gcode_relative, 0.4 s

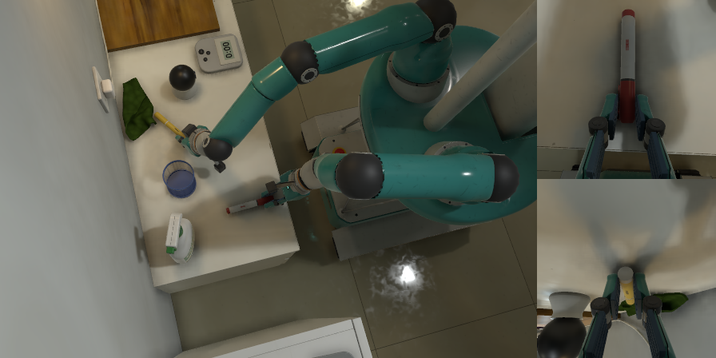R 682 -175 24, 32 -49 -81, 84 54 0, 15. L 494 56 21, 57 1 -82, 2 -100 0, 19. Camera 675 344 1422, -13 -24 -96, -96 25 7

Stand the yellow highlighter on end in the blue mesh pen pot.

T1 G91 G1 X0.8 Y1.0 Z33.2 A-3.8 B5.3 C10.3 S0.2
T2 G91 G1 X0.0 Y0.0 Z0.0 A0.0 B0.0 C0.0 S0.0
